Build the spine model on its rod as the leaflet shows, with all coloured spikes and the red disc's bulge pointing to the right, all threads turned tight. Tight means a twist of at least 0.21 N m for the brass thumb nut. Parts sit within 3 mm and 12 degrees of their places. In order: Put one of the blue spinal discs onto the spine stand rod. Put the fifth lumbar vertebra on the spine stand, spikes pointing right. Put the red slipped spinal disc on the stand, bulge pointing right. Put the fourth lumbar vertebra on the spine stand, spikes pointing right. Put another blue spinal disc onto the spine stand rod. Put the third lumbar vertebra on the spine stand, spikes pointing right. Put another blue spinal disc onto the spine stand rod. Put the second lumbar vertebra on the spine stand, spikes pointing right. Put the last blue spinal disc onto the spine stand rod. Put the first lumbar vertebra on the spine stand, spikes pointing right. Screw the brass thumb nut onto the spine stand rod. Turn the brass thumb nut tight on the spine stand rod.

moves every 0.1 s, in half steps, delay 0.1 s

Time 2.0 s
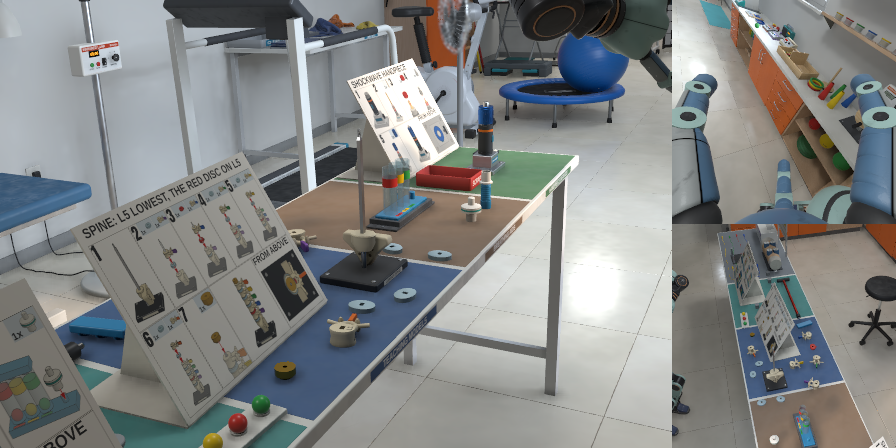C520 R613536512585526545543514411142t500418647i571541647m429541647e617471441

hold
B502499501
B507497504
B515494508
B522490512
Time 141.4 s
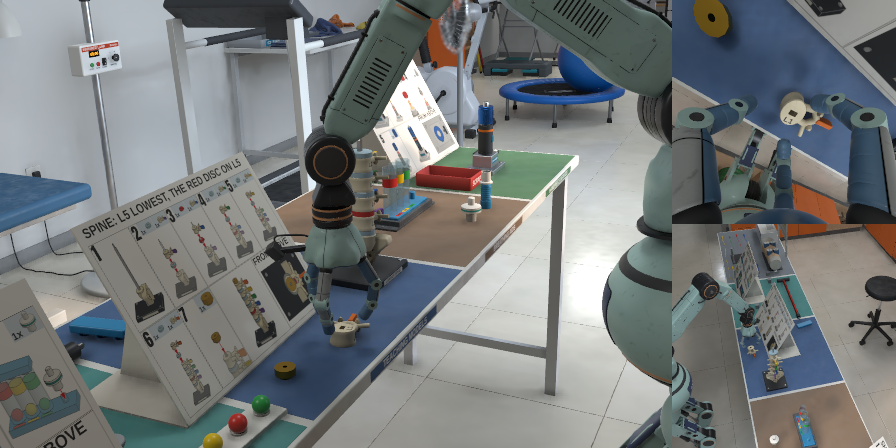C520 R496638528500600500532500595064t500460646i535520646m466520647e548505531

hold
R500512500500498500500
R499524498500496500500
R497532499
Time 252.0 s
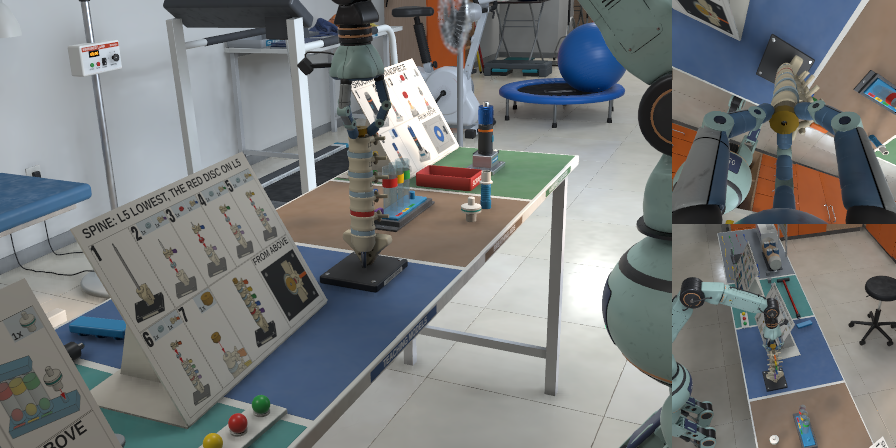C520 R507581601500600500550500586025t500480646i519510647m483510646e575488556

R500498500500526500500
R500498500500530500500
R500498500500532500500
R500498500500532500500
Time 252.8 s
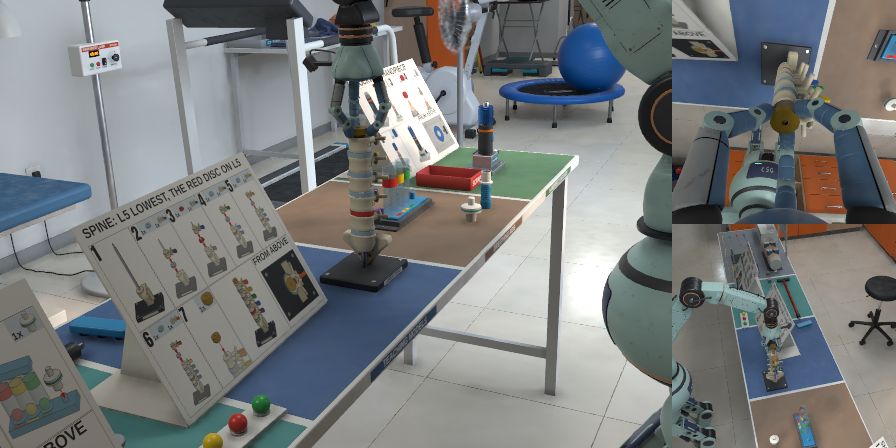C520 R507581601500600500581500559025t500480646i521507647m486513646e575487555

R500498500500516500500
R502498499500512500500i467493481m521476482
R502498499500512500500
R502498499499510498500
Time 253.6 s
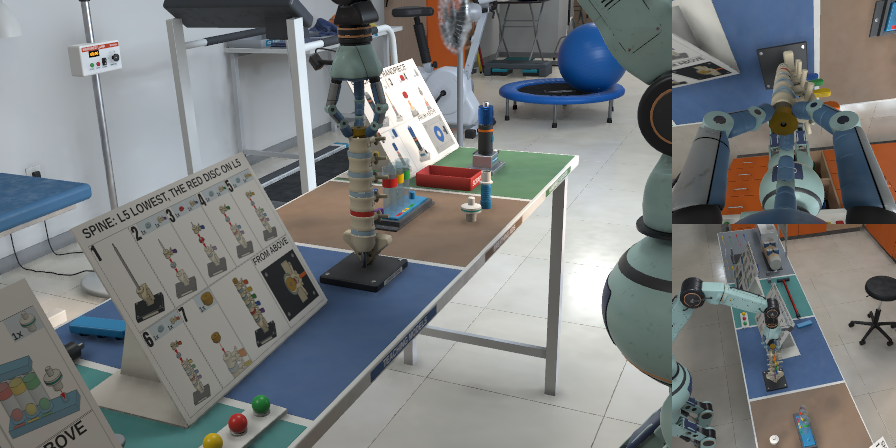C520 R507581601500600500593500538025t500480646i518508646m484513646e575488556

R501498497500532500500
R501498497500532500500
R501498497500532500500
R501500497500532500500t501522488i474487483m522474480
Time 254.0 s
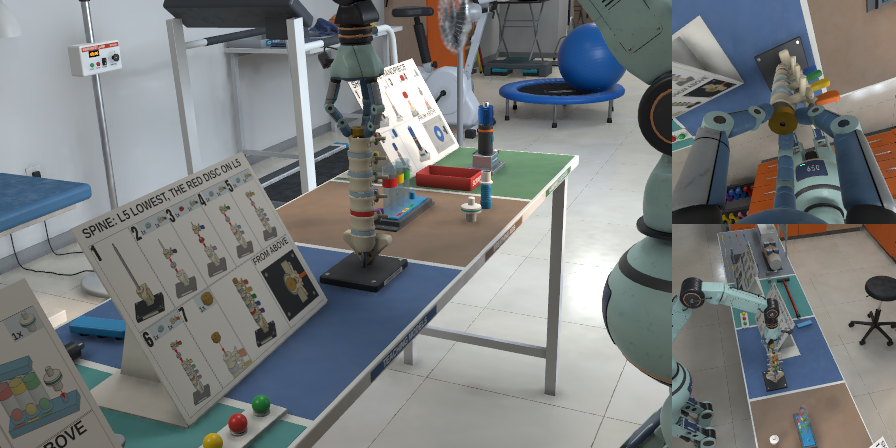C520 R507581601499600500599501515025t500479647i513515646m484513646e575488556

R499500498500532500500t501523488i476485484m521473481
R499500498499524498500
R499500498499516498500i474485483m524480482
R500500500500514500500
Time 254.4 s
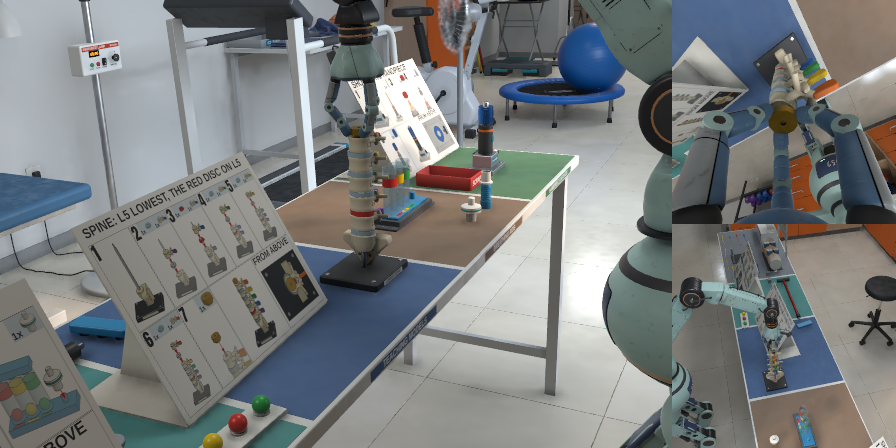C520 R507581601500600500600500496025t500479647i515513646m481507646e575488556

R500500500501514502500i476482483m524482483
R499500503500512500500i479479484m523482483
R499500503500512500500
R499500503500512500500i479478484
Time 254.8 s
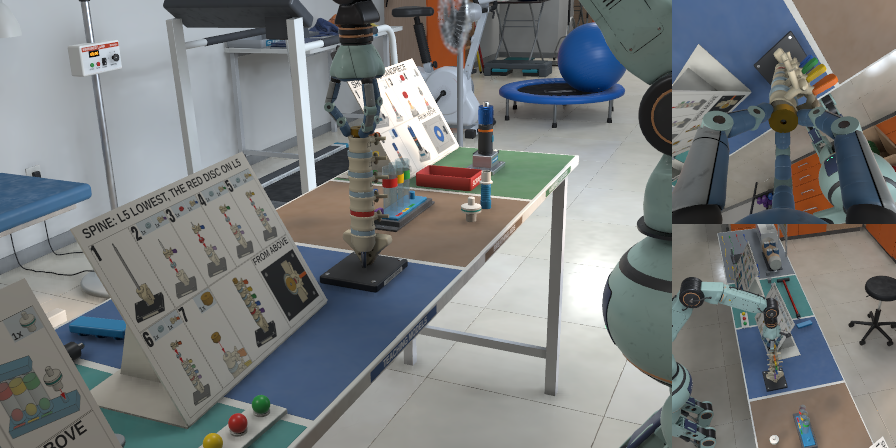C520 R507581601500600500599500488024t500478647i513515646m483508646e575487555

R499500503500512500500
R499500503502512499500i479478484m521482484
R499500504502512499500
R499500504500512500500i478477483
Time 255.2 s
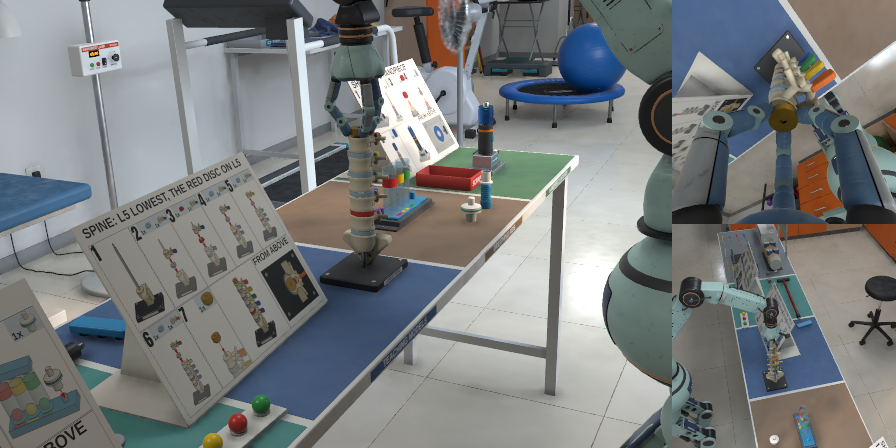C520 R508581600500600500598500480024t500478647i515514646m485509645e575487555

R497500505500512500500
R497500505500508500500
hold
Rt500524487i477477482m519482485
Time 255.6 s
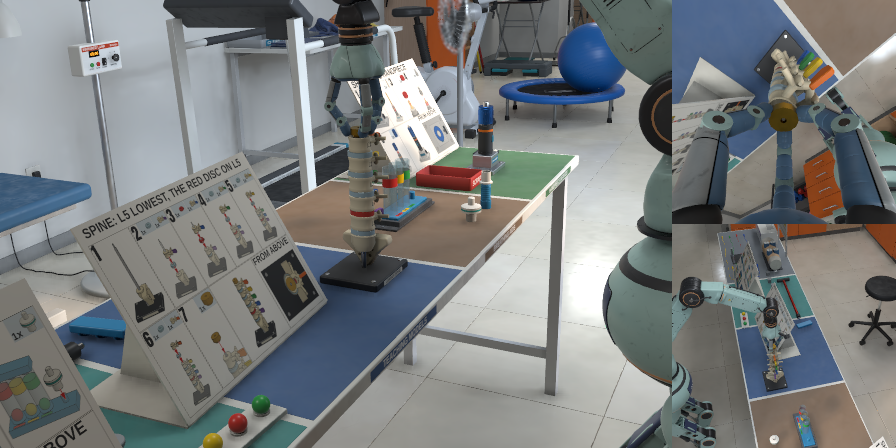C520 R508581600500600500597500475024t500478647i516513647m486509645e575487555

hold
R499500503500500500500
Ri478477483m518482486
R499500503
hold
R500500500500500500500
Rt500525487i478476483m516483487
hold
R499500503
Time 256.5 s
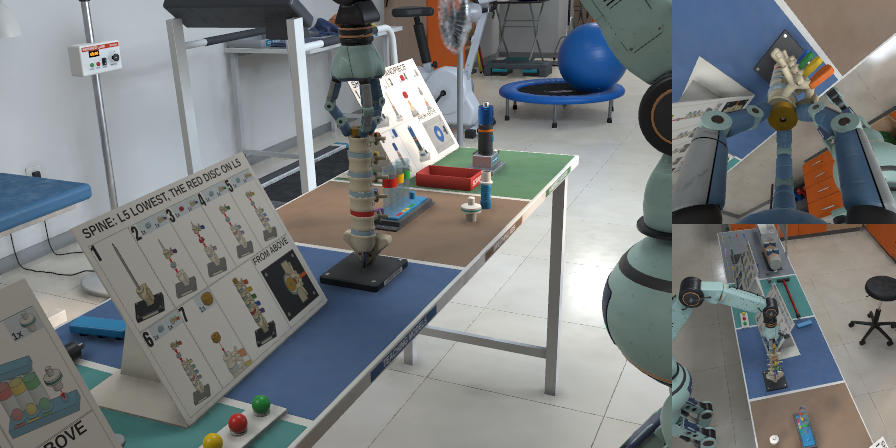C520 R508581600500600500597500476024t500477647i517511647m487508645e575487555

R500500500
Ri478476482m515484488
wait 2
Ri479475483m514485489
Rt500515494i486487492m508492495
Rt500501500i499499500m501499500
Rt500498500i501501500m498501500
Rt500496500i503501500m497502500
Rt500496499i504501499m496502499
hold
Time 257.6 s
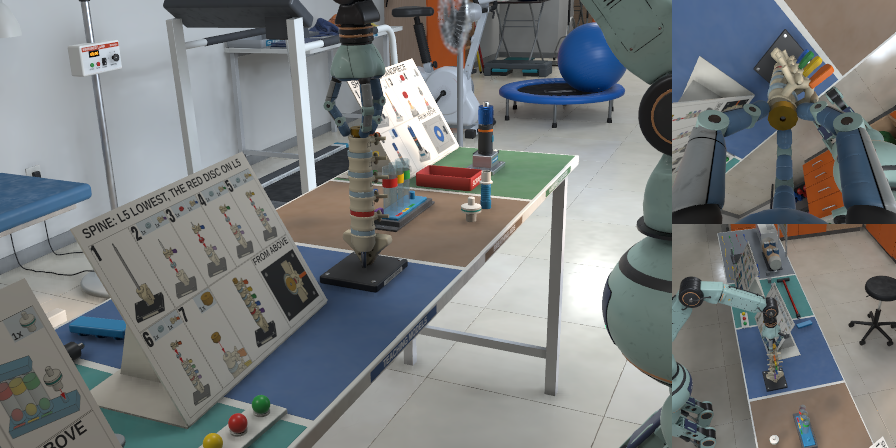C520 R508581600500600500597500476030t500473647i520513647m484510645e576487555

Rt500500499i503501500m497501500
Rt500501500m495502501
Rt500502500
Ri501500500m496502501
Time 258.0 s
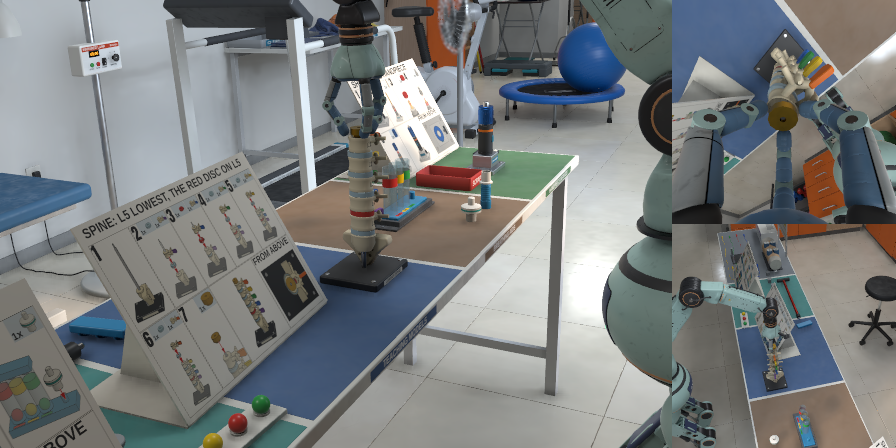C520 R508581600500600500597500475036t500472646i523514647m480512645e575487555

hold
hold
R499488504500502500500t500495500i504502500m495503501
R498476507
R498462507500502500500
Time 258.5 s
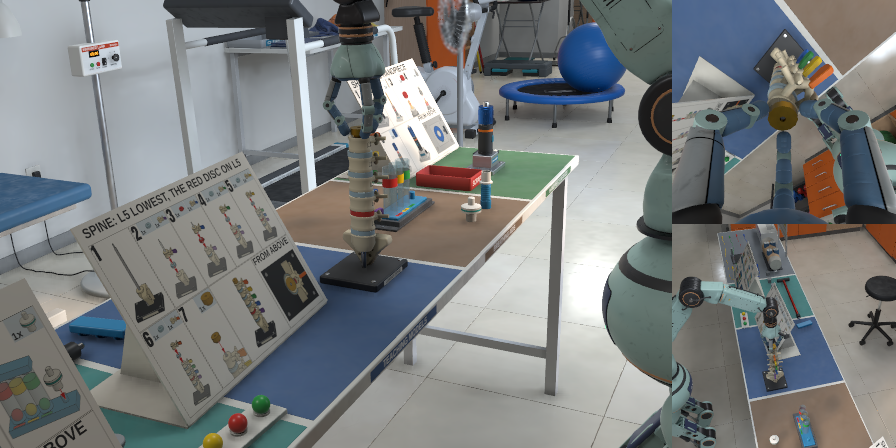C520 R508580600500600500597500475039t500472646i524514647m476513646e576487555

R501448502501502504500
R509426495513500521500m499501500
R520410485527500540500
R548414466536500554500
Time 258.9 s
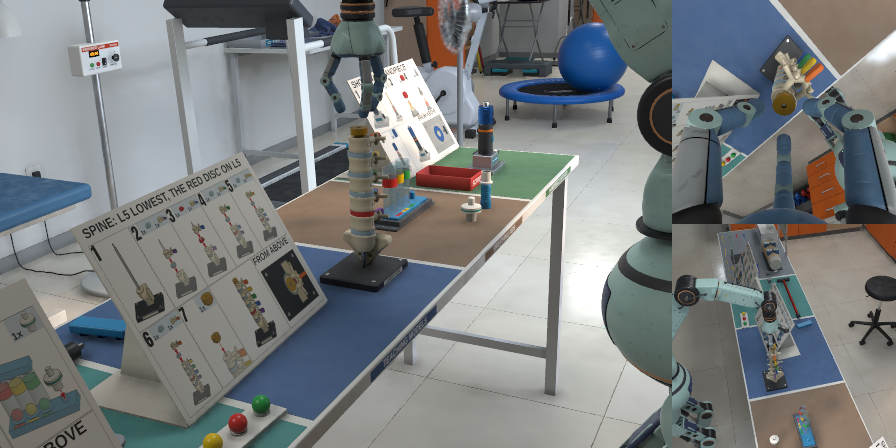C520 R508568601493600504596508474047t500468646i527516647m473516647e582482551

R569430453540500561500
R566464456531500545500
R549492468519500526500
R523502486508500512500
